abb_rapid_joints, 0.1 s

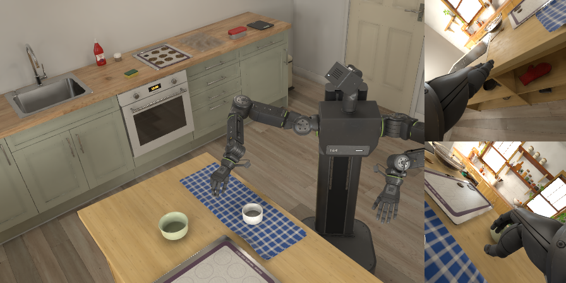R joints 34 110 -41 110 55 -39 63, 470 -564 1042, 31 -16 -94, 83 -45 35, 34, tips 13 16 104, 20 62 106, 5 63 106, -8 34 56, -18 33 50. L joints 101 48 -94 121 62 -66 61, 510 98 1009, 8 -3 -100, -94 34 -9, 25, tips 46 -87 62, 23 -121 81, 3 -128 86, -15 -122 82, -34 -103 71. Torso joints 674. Camera 1780 -265 2217, -81 -19 -56, -16 98 -10
T_ROB_R: MoveAbsJ [34.0,110.5,-40.9,109.9,54.9,-38.6,62.7], vmax, fine, tool0;
T_ROB_R: g_MoveTo 33.6;
T_ROB_R: Set_thumb [12.6,16.5,104.1];
T_ROB_R: Set_index [19.8,62.4,105.9];
T_ROB_R: Set_middle [5.2,63.0,105.6];
T_ROB_R: Set_ring [-8.5,33.7,55.8];
T_ROB_R: Set_little [-18.1,33.1,49.6];
T_ROB_L: MoveAbsJ [100.9,48.2,-94.2,121.3,62.3,-65.5,61.0], vmax, fine, tool0;
T_ROB_L: g_MoveTo 25.0;
T_ROB_L: Set_thumb [46.5,-86.9,62.4];
T_ROB_L: Set_index [22.8,-120.6,81.1];
T_ROB_L: Set_middle [3.3,-128.4,85.7];
T_ROB_L: Set_ring [-15.2,-121.6,81.6];
T_ROB_L: Set_little [-33.9,-103.1,71.4];
Set_torso [673.7];

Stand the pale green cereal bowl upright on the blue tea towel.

T_ROB_R: MoveAbsJ [30.4,102.1,-34.5,94.4,56.1,-40.1,54.0], vmax, fine, tool0;
T_ROB_R: g_MoveTo 34.0;
T_ROB_R: Set_thumb [12.7,15.7,104.1];
T_ROB_R: Set_index [19.8,62.6,106.0];
T_ROB_R: Set_middle [5.2,62.3,105.3];
T_ROB_R: Set_ring [-8.3,33.8,55.3];
T_ROB_R: Set_little [-18.1,33.2,49.5];
T_ROB_L: g_MoveTo 25.6;
T_ROB_L: Set_thumb [46.9,-87.4,62.2];
T_ROB_L: Set_index [22.9,-120.5,81.2];
T_ROB_L: Set_middle [3.4,-128.4,86.0];
T_ROB_L: Set_ring [-14.8,-121.3,82.2];
T_ROB_L: Set_little [-34.0,-103.1,71.5];
